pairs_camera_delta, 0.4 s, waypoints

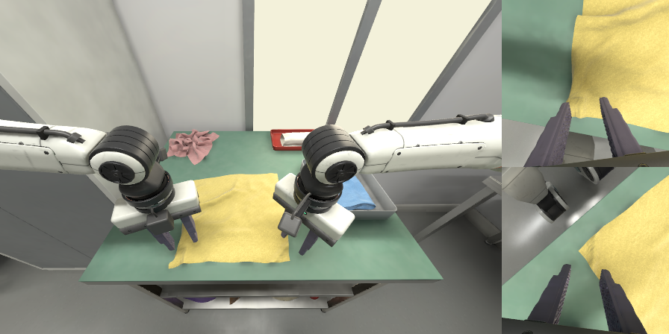R 104 173 395, 0 73 68, -67 -51 54, 42. L -162 172 398, 0 73 69, 94 -24 26, 42. Base. Head 0 43. Camera 457, 0 -73 -68

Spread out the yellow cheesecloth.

R: position x=+5 y=-13 z=-4 rotation rx=-0.5 ry=+2.7 rz=+2.5 | L: position x=-6 y=-14 z=-4 rotation rx=-0.4 ry=+2.9 rz=+2.5 | base forward=+0 left=+0 turn_left=+0.0
